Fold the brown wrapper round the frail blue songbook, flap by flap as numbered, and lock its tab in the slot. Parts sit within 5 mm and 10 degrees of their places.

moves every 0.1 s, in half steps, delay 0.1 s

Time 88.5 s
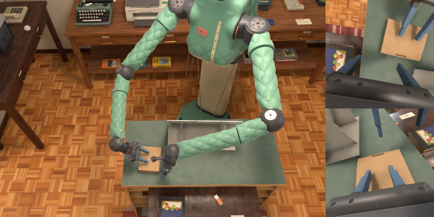C554 R471884439576565493490500400050e434834570 L492875414471596503509500600110e626777437

L495488424502500524500
L497490445499498517500
L496492469499498512500
L497494488
hold
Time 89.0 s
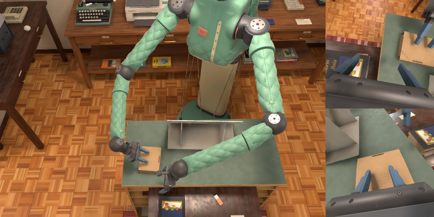C554 R471884439576565493491500400050e434834570 L491873396454589504509500600110e630784438

hold
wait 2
L499496504
R499496504 L498494506
L498494506
hold
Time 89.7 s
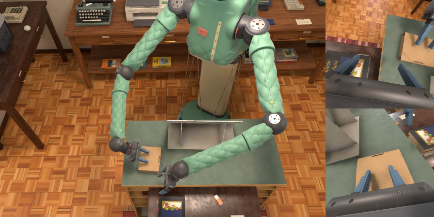C554 R471884439576564493491500400050e434834570 L491873395453588504509500600110e630784438

hold
hold
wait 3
R498492509502510501500
R499486514505520504500
R497482520506528505500e489512531
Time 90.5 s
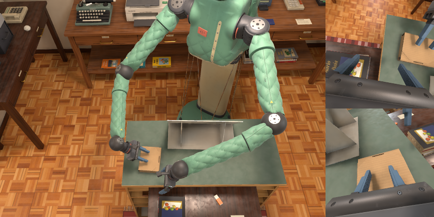C554 R471883440575565490486501401050e433835571 L491873395453588504509500600110e630784438

R497480520506532505500
R497484523505534506500
R500484523507536508500 L498498503500500500460
R502488527508536506500 L491502508500500500460
R504494528506536505500 L482506514500500500460
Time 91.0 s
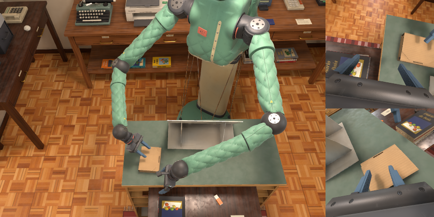C554 R470879445565571473456506410050e426836586 L490873396453588504508500600109e630784438

R505498526506534505500 L465512526500502500460
R505498526508536506500 L450520540500502500466e432520506
R505498529506534505500 L436526547
R507500530506534505500 L430532549
R505502529508534506500 L443544542
